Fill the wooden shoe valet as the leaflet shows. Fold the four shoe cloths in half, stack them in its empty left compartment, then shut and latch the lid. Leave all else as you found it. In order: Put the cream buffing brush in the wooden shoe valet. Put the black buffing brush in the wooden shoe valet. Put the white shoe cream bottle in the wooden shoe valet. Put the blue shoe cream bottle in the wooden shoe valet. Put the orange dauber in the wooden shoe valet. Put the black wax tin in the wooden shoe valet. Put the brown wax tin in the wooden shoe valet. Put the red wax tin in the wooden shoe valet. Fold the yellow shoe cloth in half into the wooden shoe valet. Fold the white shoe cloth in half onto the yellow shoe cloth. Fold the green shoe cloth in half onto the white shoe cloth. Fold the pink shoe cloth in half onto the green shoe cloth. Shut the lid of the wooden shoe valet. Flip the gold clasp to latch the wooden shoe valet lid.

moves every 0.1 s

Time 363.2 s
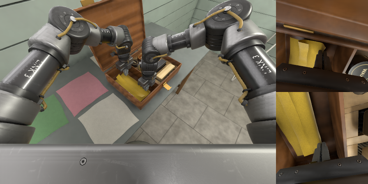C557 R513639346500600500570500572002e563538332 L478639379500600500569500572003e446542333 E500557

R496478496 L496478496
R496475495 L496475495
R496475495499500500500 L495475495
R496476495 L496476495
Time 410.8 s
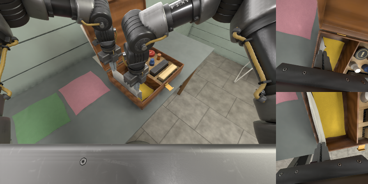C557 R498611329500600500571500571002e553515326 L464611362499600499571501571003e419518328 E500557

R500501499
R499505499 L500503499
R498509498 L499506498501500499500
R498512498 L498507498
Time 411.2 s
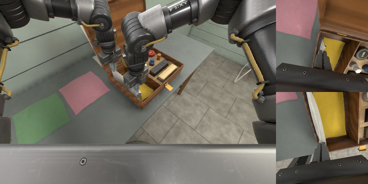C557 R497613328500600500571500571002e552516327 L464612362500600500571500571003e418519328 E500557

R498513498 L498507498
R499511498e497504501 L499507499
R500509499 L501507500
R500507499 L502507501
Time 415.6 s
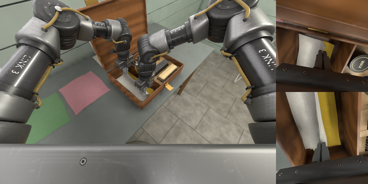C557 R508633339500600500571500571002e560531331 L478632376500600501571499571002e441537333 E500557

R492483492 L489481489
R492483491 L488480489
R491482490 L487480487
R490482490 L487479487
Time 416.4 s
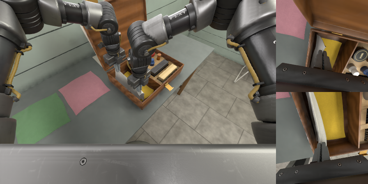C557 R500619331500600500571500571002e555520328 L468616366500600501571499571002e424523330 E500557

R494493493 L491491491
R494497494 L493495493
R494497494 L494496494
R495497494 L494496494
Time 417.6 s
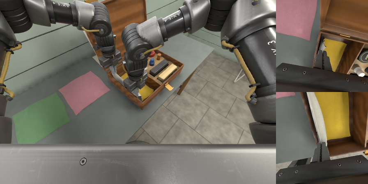C557 R497620328500600500571500571002e551521328 L464617361500600500571500571002e418522329 E500557

R504505503499500501500 L505506505
R505505504498500502500 L507506507
R505505505 L507507507
R505505505499500501500 L506506506
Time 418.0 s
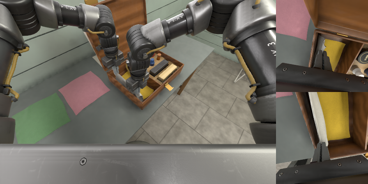C557 R499622329498600498571503571002e554523329 L467619364500600500571500571002e421524330 E500557

R504504504499500501500 L506505506
R504504504499500501500 L506505506
R505505504499500502500 L506506506
R505506504498500502500 L507508507
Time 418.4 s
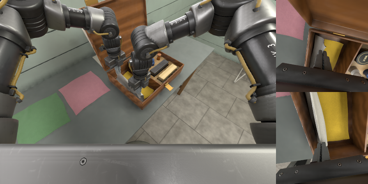C557 R501624331496600496571506571002e557525330 L469622367500600500571500571002e425526331 E500557

R505506504498500502500 L507509508
R504506504498500502500 L507510508
R504506505498500502500 L507510507
R504507504497500502500 L507510507
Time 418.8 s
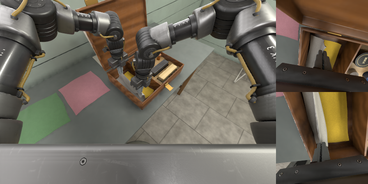C557 R502627333493600493570510571002e561528331 L472626370500600500571500571002e429530332 E500557

R504507504497500502500 L508509507
R504507504498500502500 L507510507
R504506505498500502500 L507510507
R504506504498500502500 L507510507
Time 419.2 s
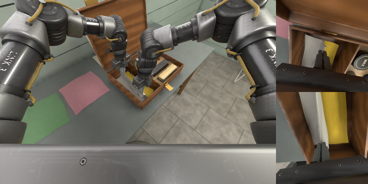C557 R504629335490599490570514570002e564531331 L475630373500600500571500571002e434534333 E500557

R504506504498500503500e508505501 L507509507
R504507504498500503500e508505501 L506510506
R504506504498500502500 L506510506
R503506503497500502500 L506510506
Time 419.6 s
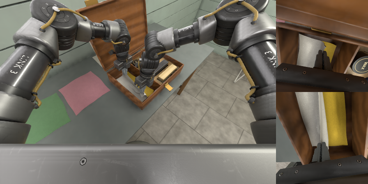C557 R505632337487598487569519570002e567533332 L478635375500600500571500571002e439538333 E500557

R503506503497500502500 L506509506
R503506503498500502500 L505508506
R503505503498500502500 L504507505
R503504502498500502500 L504506504
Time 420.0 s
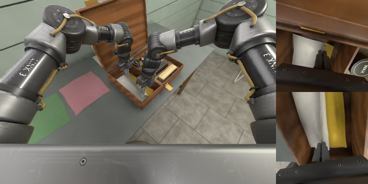C557 R506635338484597484569523569002e569536332 L480638377500600500571500571002e443541333 E500557

R502504502498500502500 L504506504
R502504502 L504506505
R502503502498500501500 L504505505
R502502501499500501500 L503503503
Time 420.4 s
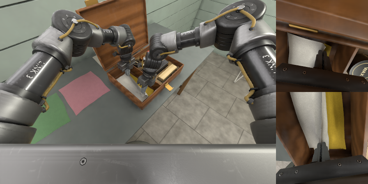C557 R507636339482597481568526569002e571538332 L482640379500600500571500571002e447544333 E500557

hold
hold
hold
R501501501 L499500501501500501500
R503502503
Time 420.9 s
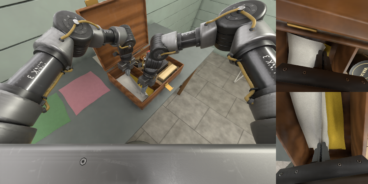C557 R508637339482597482568526569002e572539332 L482640379500600500571500571002e448544333 E500557

R504503503 L500500501
R504503503 L500500501
R503503503 L500500501
R503503503 L500500501
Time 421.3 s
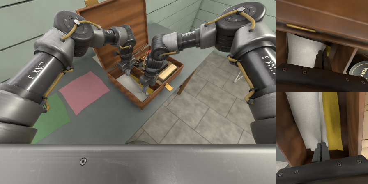C557 R509638341482597482568526569002e572540332 L482640379499600501571500571002e448545333 E500557

hold
hold
hold
R500500500500500500524 L500500500500500500520
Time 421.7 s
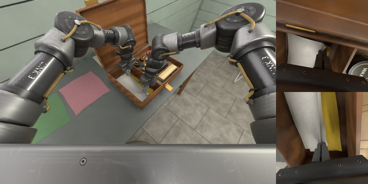C557 R510638341482597482568526569002e572540332 L482640380499600501571500571002e449545333 E500557

hold
hold
hold
hold
hold
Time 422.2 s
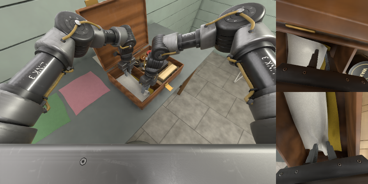C557 R510638341482597482568526568026e572540332 L482641380499600501571500571022e449545333 E500557

R501496501501501499500 L501495500499501500500
R502492502502501497500 L501491500499501499500
R503490502503500497497 L501488500
R503490502503500497500 L501489499
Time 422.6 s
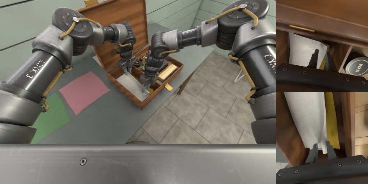C557 R511636342485598485569522569026e572537332 L482637380500600500571500570022e448543333 E500557

R503490503503500497500 L501489500
R503491503502500497500 L501489501
R502494502
R501498500501500499500 L500497500
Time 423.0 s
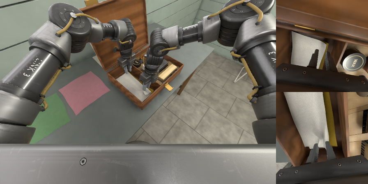C557 R512633343488598487570518569023e571534332 L483634380500600500571500570022e448540332 E500557

R500500500
hold
hold
R498500496501500499497
R496500492502500498489
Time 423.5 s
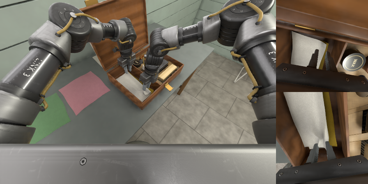C557 R511633343488599488570517569023e570534332 L483634380500600500571500570022e448540332 E500557

R493500487504499496500e485493499
R491501485506500494495
R490501483507500494500
R491502483506500494500
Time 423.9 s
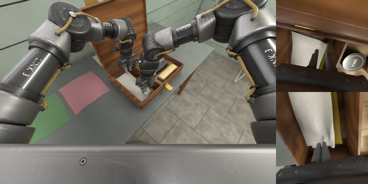C557 R509632338494600494571508570004e563531331 L483633380500600500571500570022e448539332 E500557

R494506487504500495500
R496511492
R498514497501500499500
R500514500
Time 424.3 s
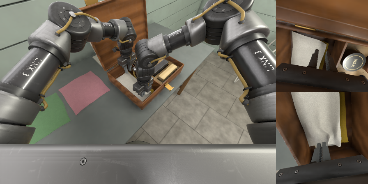C557 R506635333500600499571501571004e558533332 L483633380500600500571500570022e449539332 E500557

R502511502
R504508503 L500500499
R506503505
R506500506
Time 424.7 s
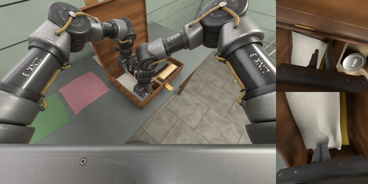C557 R507640334500600500571500571004e558536332 L483633380500600500571500570022e448539332 E500557

R507499507
R507499507
R507499507
R507499507
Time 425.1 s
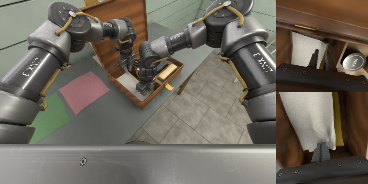C557 R510639337500600500571500571004e561535332 L483633380500600500571500570022e448539332 E500557

R507499507
R506498506
R505494505e503492499
R503490504
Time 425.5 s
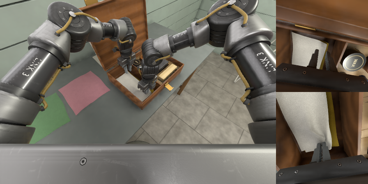C557 R513639339500600500571500571004e563534332 L483633380500600500571500570022e448539332 E500557

R502486503
R500485502
R500486502
R500490501
